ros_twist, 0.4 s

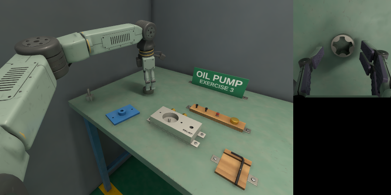R 878 -101 58, 16 -3 -99, -92 -36 -14, 75. Camera 221 -183 373, 85 12 -52, 13 -99 -1

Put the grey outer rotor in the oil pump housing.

twist: {linear: {x: 0.011, y: 0.000, z: -0.048}, angular: {x: 0.05, y: 0.35, z: -0.01}}
gripper: {position: 0.075}
